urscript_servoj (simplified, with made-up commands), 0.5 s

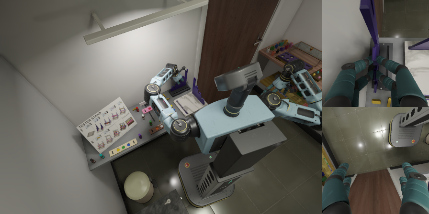R joints 108 134 -83 139 -83 112 97, 193 -453 214, 0 0 -100, 2 100 1, 112, tips 19 -66 131, 19 66 131, -19 66 131, -19 -66 131. L joints 92 20 -105 66 -76 51 -125, 622 25 109, 25 -38 -89, -96 -24 -16, 0, tips 19 8 130, 19 -8 130, -19 -6 130, -19 4 129. Torso joints 662. Base. Camera -263 374 1061, 58 -11 -81, -29 -95 -8
right: servoj([1.8813, 2.3306, -1.4532, 2.4271, -1.4454, 1.9526, 1.6956])
right: rq_move(0)
right: set_thumb([0.019, -0.066, 0.131])
right: set_index([0.019, 0.066, 0.131])
right: set_middle([-0.019, 0.066, 0.131])
right: set_ring([-0.019, -0.066, 0.131])
left: servoj([1.6056, 0.3423, -1.8330, 1.1565, -1.3279, 0.8968, -2.1832])
left: rq_move(255)
left: set_thumb([0.019, 0.008, 0.130])
left: set_index([0.019, -0.008, 0.130])
left: set_middle([-0.019, -0.006, 0.130])
left: set_ring([-0.019, 0.004, 0.129])
set_torso([0.662])
set_base([0.000, 0.000, 0.0000])

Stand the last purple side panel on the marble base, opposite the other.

right: servoj([1.8825, 2.3335, -1.4506, 2.4282, -1.4436, 1.9547, 1.6940])
left: servoj([1.7005, 0.4015, -1.8570, 1.2954, -1.3009, 0.9445, -1.9690])
left: set_thumb([0.019, -0.021, 0.111])
left: set_index([0.019, 0.033, 0.095])
left: set_middle([-0.019, 0.032, 0.097])
left: set_ring([-0.019, -0.030, 0.101])
set_base([0.000, 0.000, 0.0001])
